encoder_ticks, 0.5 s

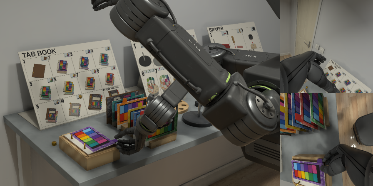R joints 89 -1 -109 95 -130 78 72, 520 111 75, 87 35 -34, -16 -45 -88, 9, tips 13 29 104, 18 51 106, 4 50 105, -10 49 102, -24 51 91. L joints 134 25 -105 89 -111 69 -38, 628 49 490, 66 -54 -53, -63 -77 0, 81, tips 13 10 103, 18 -89 104, 3 -90 105, -11 -90 102, -24 -88 86. Torso joints 707. Base. Camera -226 922 643, 60 -72 -35, -76 -65 4
3062,2031,806,3125,564,2937,2867,9,13,29,104,18,51,106,4,50,105,-10,49,102,-24,51,91,3575,2329,856,3061,787,2834,1610,81,13,10,103,18,-89,104,3,-90,105,-11,-90,102,-24,-88,86,707,0,0,2048

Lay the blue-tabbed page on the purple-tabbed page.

3308,2056,741,3275,700,2885,2787,11,13,27,105,18,51,106,4,51,105,-10,51,102,-24,53,91,3575,2329,856,3062,786,2834,1612,81,13,10,103,18,-89,104,3,-90,105,-11,-90,102,-24,-88,86,708,0,0,2048
